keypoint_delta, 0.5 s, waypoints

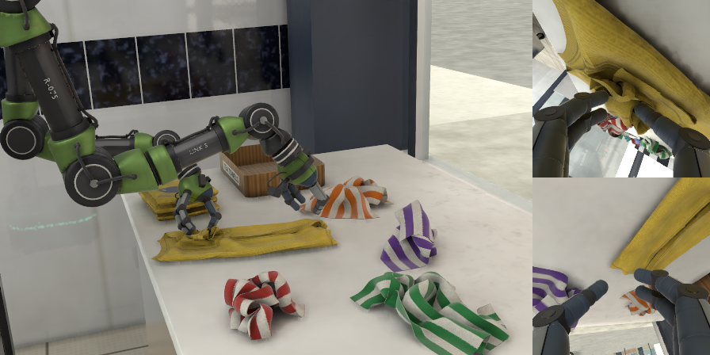R 63 513 1395, 19 87 46, -77 -16 61, 30, tips 0 -24 145, 12 23 146, -12 23 146. L -193 603 1508, 10 64 -76, 82 38 42, 31, tips 0 25 145, 12 -23 146, -12 -24 146. Base. Camera 644, -2 30 95, 100 5 0

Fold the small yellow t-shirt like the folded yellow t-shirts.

R500500500t500500500i500500500m500500500 L497488538496499498503502502t500499500i500500500m500501501
